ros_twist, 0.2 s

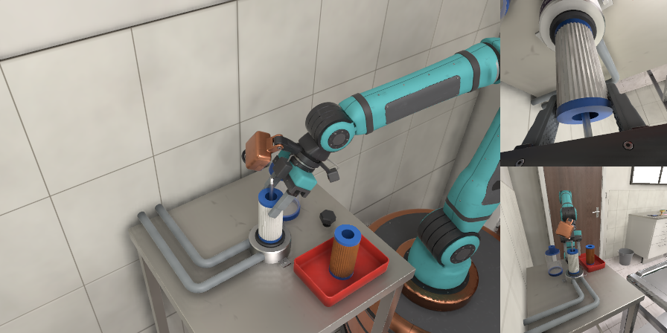R 610 -158 156, 56 -16 -81, 27 96 0, 56. Camera 1077 467 928, -42 -63 -65, -83 56 0

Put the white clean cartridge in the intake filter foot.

twist: {linear: {x: 0.003, y: 0.001, z: -0.013}, angular: {x: 0.02, y: -0.01, z: 0.00}}
gripper: {position: 0.046}
